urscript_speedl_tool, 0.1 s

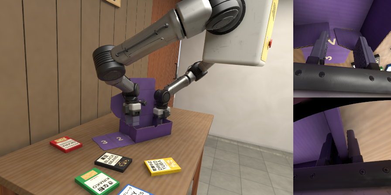R 120 383 1071, 8 100 6, 79 -10 60, 20. L -50 339 930, 10 99 -13, 62 -16 -77, 48. Base. Camera 424, 2 21 98, 100 -8 0

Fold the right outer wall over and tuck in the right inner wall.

speedl(in_tool([0.000, 0.004, 0.000, 0.29, 0.01, 0.02]), a=5) # right
rq_move(255) # right
speedl(in_tool([0.000, 0.000, 0.000, -0.02, -0.02, 0.02]), a=5) # left
rq_move(122) # left
set_base([0.000, 0.000, 0.00])
